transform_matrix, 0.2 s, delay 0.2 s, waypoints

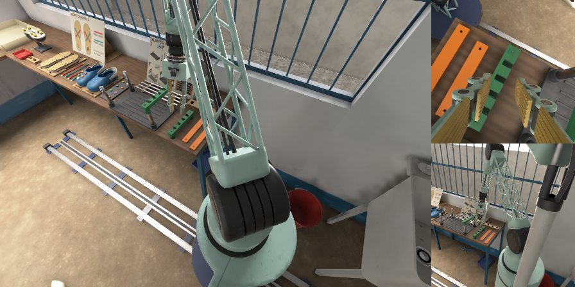R 569 -384 149, -7 35 -94, 95 32 5, 43. Base. Camera 16 147 843, 29 -50 -81, -86 -50 0
matrix: -0.315 0.947 -0.068 0.569 0.883 0.318 0.346 -0.384 0.350 0.049 -0.936 0.149; gripper: 0.043
base: 0.000 0.000 0.000

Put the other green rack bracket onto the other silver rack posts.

matrix: 0.020 1.000 0.015 0.560 0.884 -0.024 0.467 -0.384 0.467 0.004 -0.884 0.111
